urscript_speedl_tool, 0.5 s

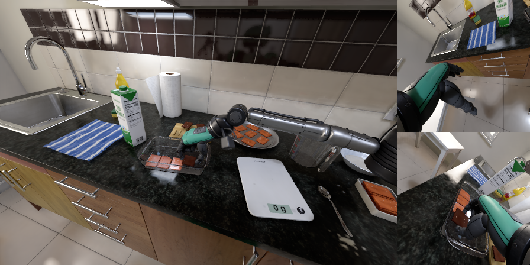R -14 344 355, -11 99 4, -98 -12 17, 23, tips 15 21 124, 15 74 125, 7 44 67, -10 41 59, -22 40 54. L -494 158 43, 0 100 0, 31 0 -95, 96, tips 15 12 123, 21 -106 124, 4 -106 125, -13 -107 122, -28 -104 102. Base. Head -19 25. Camera 1295, 3 55 84, 100 -5 0

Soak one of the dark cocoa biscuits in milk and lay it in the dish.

speedl(in_tool([0.000, -0.003, 0.035, -0.01, 0.01, 0.00]), a=5) # right
rq_move(233) # right
set_thumb([0.000, 0.000, 0.000]) # right
set_index([0.000, 0.000, 0.000]) # right
set_middle([0.000, 0.000, 0.000]) # right
set_ring([0.000, 0.000, 0.000]) # right
set_little([0.000, 0.000, 0.000]) # right
speedl(in_tool([0.000, 0.000, 0.000, 0.00, 0.00, 0.00]), a=5) # left
rq_move(0) # left
set_thumb([0.000, 0.000, 0.000]) # left
set_index([0.000, 0.000, 0.000]) # left
set_middle([0.000, 0.000, 0.000]) # left
set_ring([0.000, 0.000, 0.000]) # left
set_little([0.000, 0.000, 0.000]) # left
set_base([0.000, 0.000, 0.000])
set_head([0.00, 0.00])
